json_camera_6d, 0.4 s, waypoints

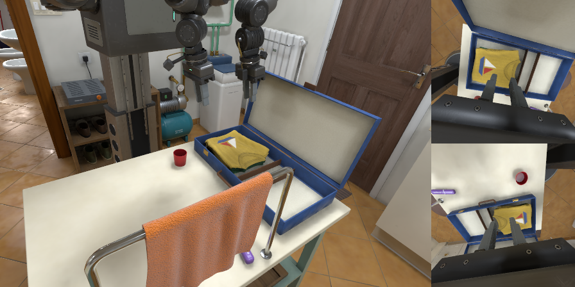R -42 -141 804, 11 81 57, -56 -43 71, 28. L 129 -175 935, 8 83 56, 56 42 -71, 28. Base. Camera 624, 7 -84 -54
{"right": {"position": [-0.042, -0.141, 0.804], "rotation": [-0.824, 0.397, -0.404, -0.556, -0.430, 0.712], "gripper": 0.028}, "left": {"position": [0.129, -0.175, 0.935], "rotation": [0.824, -0.371, 0.429, 0.561, 0.425, -0.710], "gripper": 0.028}, "base": [0.000, 0.000, 0.000]}

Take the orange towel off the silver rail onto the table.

{"right": {"position": [-0.043, -0.140, 0.804], "rotation": [-0.824, 0.397, -0.404, -0.556, -0.429, 0.712], "gripper": 0.028}, "left": {"position": [0.128, -0.175, 0.936], "rotation": [0.828, -0.370, 0.422, 0.555, 0.423, -0.716], "gripper": 0.028}, "base": [0.017, 0.000, -0.045]}
